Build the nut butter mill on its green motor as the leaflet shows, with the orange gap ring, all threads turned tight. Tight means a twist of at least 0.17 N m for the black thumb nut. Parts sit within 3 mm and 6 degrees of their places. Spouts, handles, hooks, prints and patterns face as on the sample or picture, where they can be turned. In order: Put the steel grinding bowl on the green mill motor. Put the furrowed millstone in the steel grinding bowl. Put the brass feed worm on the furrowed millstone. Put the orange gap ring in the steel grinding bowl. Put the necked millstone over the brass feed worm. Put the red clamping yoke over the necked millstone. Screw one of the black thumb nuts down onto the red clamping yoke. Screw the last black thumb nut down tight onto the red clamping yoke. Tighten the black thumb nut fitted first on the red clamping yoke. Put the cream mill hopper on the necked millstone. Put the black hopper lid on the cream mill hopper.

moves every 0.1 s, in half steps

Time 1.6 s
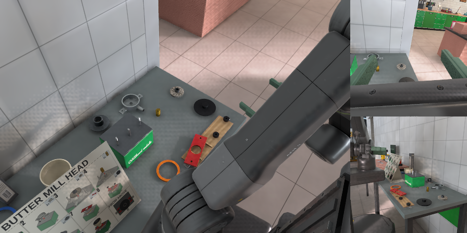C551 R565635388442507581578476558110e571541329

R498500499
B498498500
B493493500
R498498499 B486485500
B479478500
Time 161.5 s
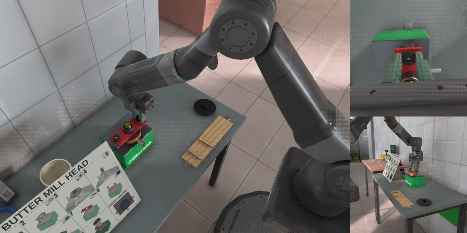C551 R476680396500600500578500437023e534560357

R504498501500528500500
R504498501500526500500
R504498499500526500500
R502498501500498500500
hold
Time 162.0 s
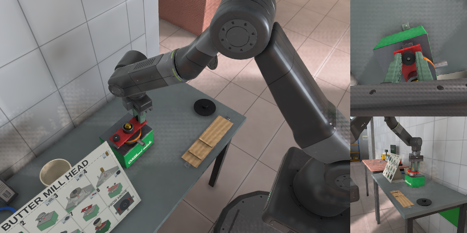C551 R476680396500600500565500424023e534560357

hold
hold
hold
R502498501500516500500
R502498501500534500500
R502498501500542500500
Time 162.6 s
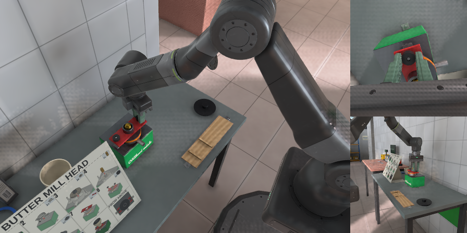C551 R476680396500600500558500419023e534560357

R502498501500540500500
R502498501500526500500
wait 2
R503498499500500500510
R503498499500500500508
hold
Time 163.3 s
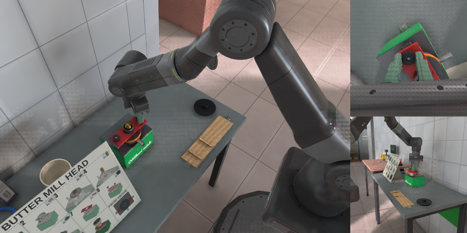C551 R476680396500600500541500409023e534560357

hold
hold
hold
hold
hold
R502498501500462500500
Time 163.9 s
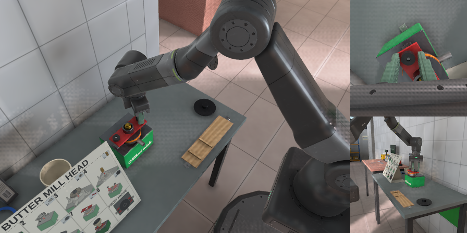C551 R476680396500600500544500410031e534560357

R502498501500422500500
R502498501500406500500
R502498501500406500500
R502498501500404500500
R503500499500410500500
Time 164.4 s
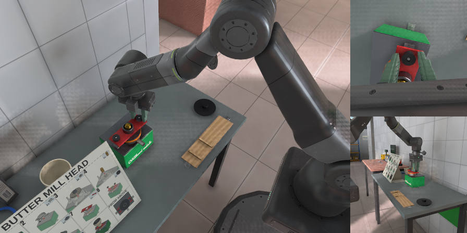C551 R476680396500600500597500475031e534560357

R503500499500444500500
R503498499500480500500
hold
hold
R500498500500500500469
hold
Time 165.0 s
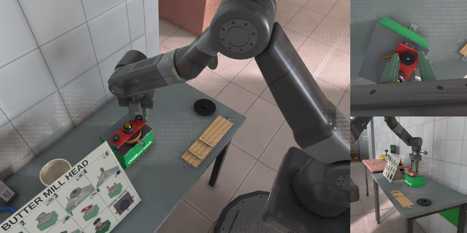C551 R476679396500600500600500491031e534560357

hold
hold
hold
hold
hold
hold
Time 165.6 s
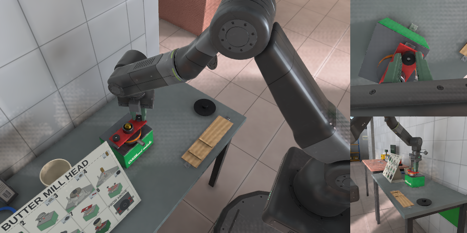C551 R476679396500600500600500491023e534560357

R502500501500534500500
R502500501500566500500
R502500501500578500500
R502500501500580500500
R502500501500580500500
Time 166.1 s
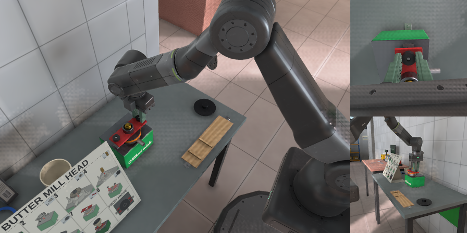C551 R476680396500600500577500436023e534560357

R502498501502580501500
R502498501502580501500
R502498501502576501500
R502498501502558501500
R502498501502538501500
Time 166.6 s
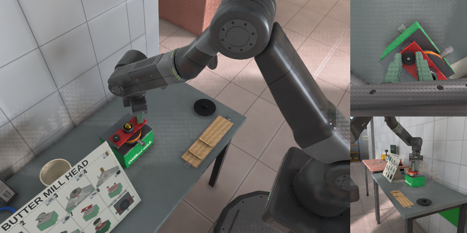C551 R476680396500600500525500403023e534560357

R502498501502528501500
R502498501502526501500
R502498501502526501500
R502498501502528501500
R502498501502528501500
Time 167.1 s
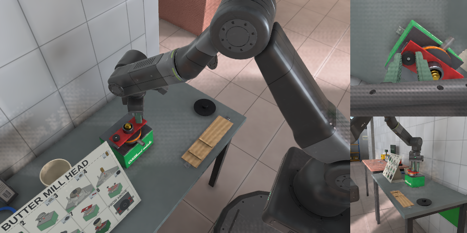C551 R476680396500600500499500400023e534560357

R502498501502526501500
R502498501502526501500
R502498501502526501500
R502498501502526501500
R502498501502526501500
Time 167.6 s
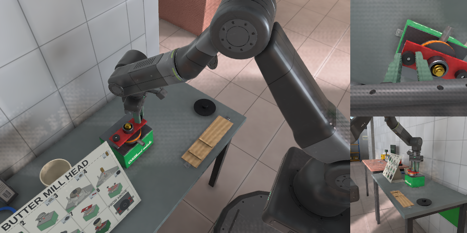C551 R476680396500600500476500403023e534560357

R502498501500528500500
R502498501500528500500
R502498501502526501500
R502498501502526501500
R502498501500528500500
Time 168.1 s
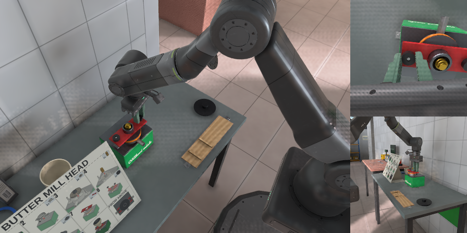C551 R476680396500600500453499412023e534560357

R502498501500528500500
R502498501502528501500
R502498501500492500500
R502498501500480500500
hold
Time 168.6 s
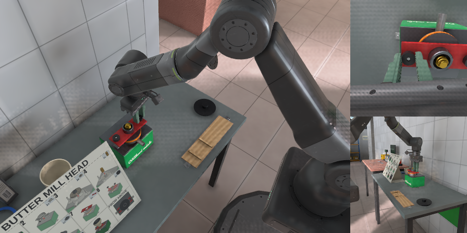C551 R476680396500600500449499414023e534560358

hold
hold
R502498501500516500500
R502498501500534500500
R502498501500544500500
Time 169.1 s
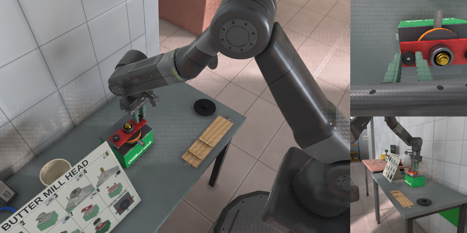C551 R476680396500600500437499422023e534560358

R502498501500542500500
R502498501500528500500
hold
hold
R502498501500520500500
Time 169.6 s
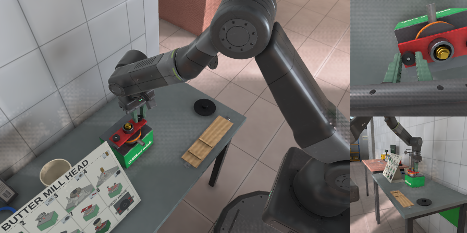C551 R476680396500600500425499434023e534560358

R502498501500536500500
R502498501500544500500
R502498501500544500500
R502498501500530500500
hold
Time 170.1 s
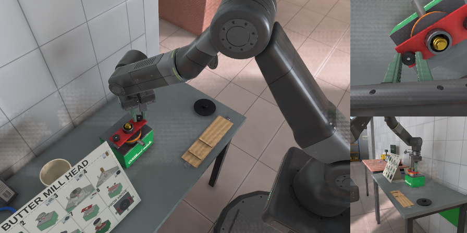C551 R476680396499600500409499459023e534560358

hold
R502498501500502500510
R502498501500502500508
hold
hold
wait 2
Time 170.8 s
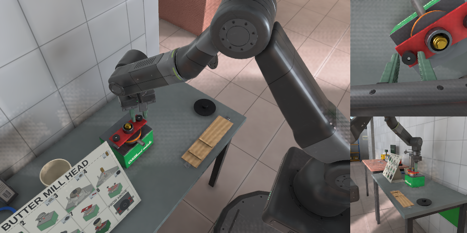C551 R476679396499600500408499460031e534560358

hold
hold
R503500499500470500500
R503500499500440500500
R501498498501428498500
R500498500501434498500
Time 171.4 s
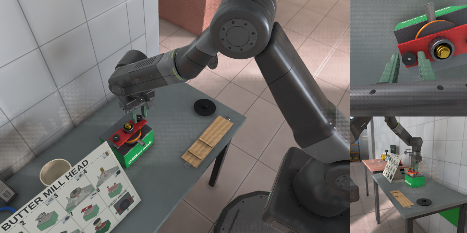C551 R476680396500600500427500432031e534560358

R500498500500458500500
R502498501
hold
hold
R503498499500500500469
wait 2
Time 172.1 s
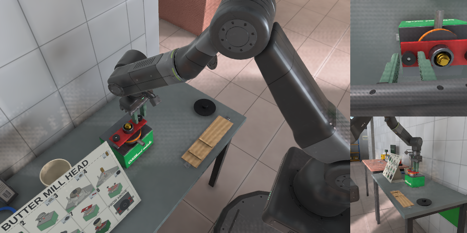C551 R476680396500600500441500419031e534560357

hold
hold
hold
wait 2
R502500501502532501500
R502500501502566501500
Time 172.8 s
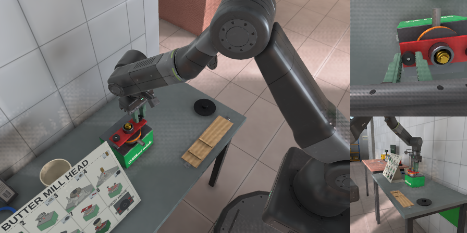C551 R476680396500600500430500428023e534560357

R502500501502582501500
R502498501500470500500
R502498501500438500500
hold
hold
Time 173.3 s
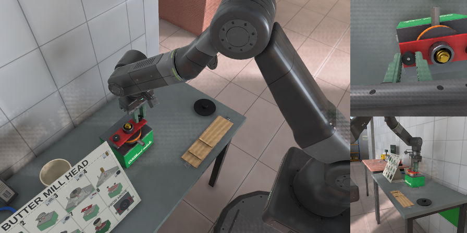C551 R476680396500600500433500426023e534560357

hold
R502498501500514500500
R502498501500534500500
R502498501500546500500
R502498501500544500500
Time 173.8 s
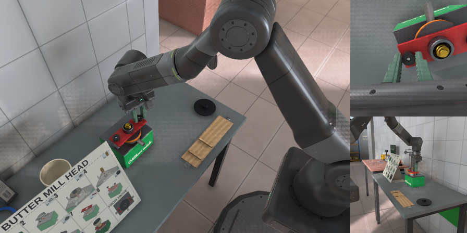C551 R476680396500600499419500441023e534560357

R502498501500530500500
hold
hold
R502498501500506500510
R502498501500504500508
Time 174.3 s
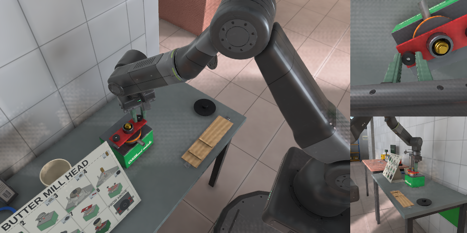C551 R476680396500600499415500448023e534560358

hold
hold
hold
hold
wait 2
R501490498500494500500
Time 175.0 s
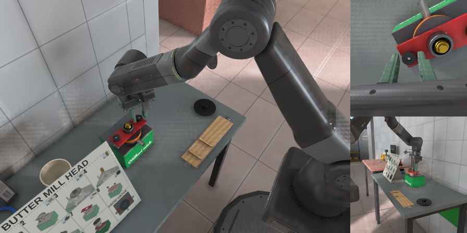C551 R476679396500600499414500449031e534560358

R501480498500486500500
R499470496502476501500
R497468491502470501500
R487472481500468500500
R478480472500466500500
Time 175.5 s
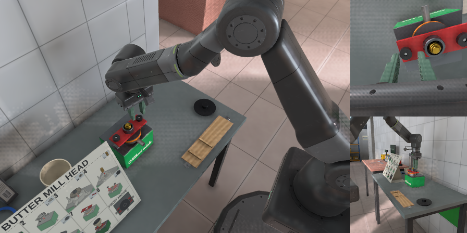C551 R475673394500600500427500431031e536557355

R473490462500464500500
R470496456500464500500
R466500455500466500500
R466500455500466500500
R468500456500466500500
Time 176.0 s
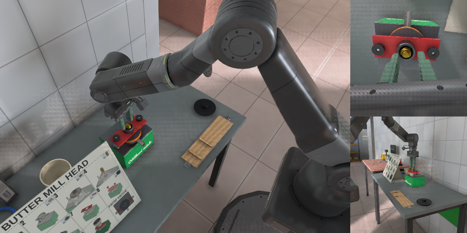C551 R466672383500600500453501412031e533559349

R469500458499466502500
R475504467499470502500
R485510476500474500500
R492514487500478500500
R496514492498482499500
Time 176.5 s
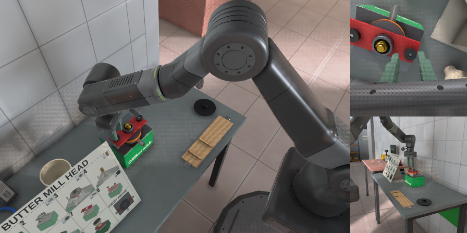C551 R460674375500600500478500402031e529561345

R499516496498482499500
R501520498499482502500
R500518500499486502500
R502514501500488500500
R502508501
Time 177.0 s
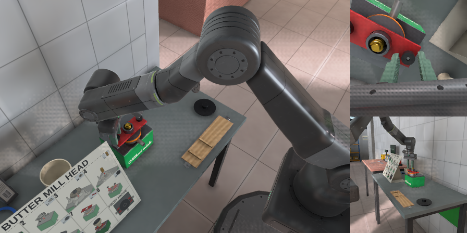C551 R459679375500600500492500400031e527564345

hold
hold
R502498501500456500500
R502498501500412500500
R502500501500396500500
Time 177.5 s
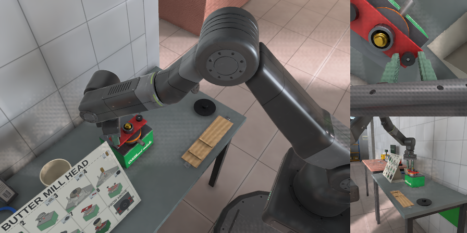C551 R459679375500600500524500403031e527564345

R502500501500394500500
R502498501499394502500
R500498500499394502500
R502498501500394500500
R502498501500394500500
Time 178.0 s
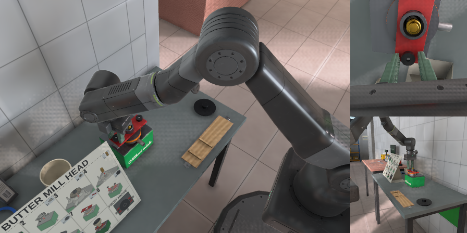C551 R459680375500600500594500465031e527565345

R502498501500394500500
R502498501500394500500
R503498499500394500500
R500498500499394502500
R500498500499392502500
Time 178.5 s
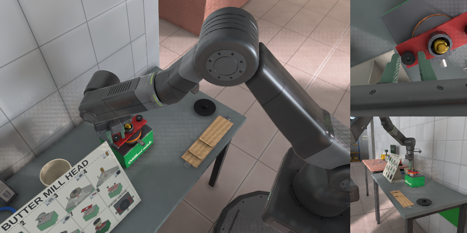C551 R459680375500600500581500558031e527564345

R502498501500400500500
R502498501500438500500
R502498501500476500500
hold
hold
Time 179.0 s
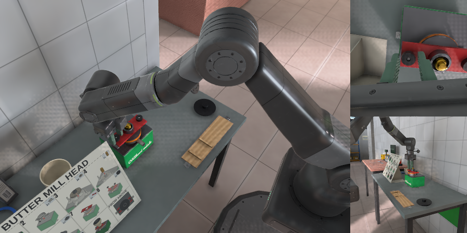C551 R459680375500600500544500590031e527565345

R503498499500502500469
hold
hold
hold
hold
hold
